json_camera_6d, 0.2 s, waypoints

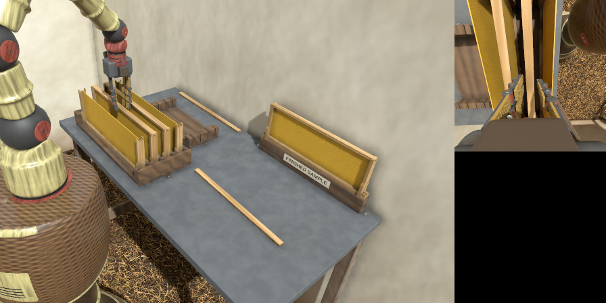R -401 -181 1419, -9 82 57, -74 33 -58, 32. Base. Camera 895, 8 -81 -58
{"arm": {"position": [-0.401, -0.181, 1.419], "rotation": [0.667, 0.474, -0.575, -0.740, 0.333, -0.585], "gripper": 0.032}, "base": [0.000, 0.000, 0.000]}

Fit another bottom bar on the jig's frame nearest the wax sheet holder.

{"arm": {"position": [-0.400, -0.199, 1.407], "rotation": [0.667, 0.475, -0.574, -0.740, 0.334, -0.584], "gripper": 0.032}, "base": [0.000, 0.000, 0.000]}
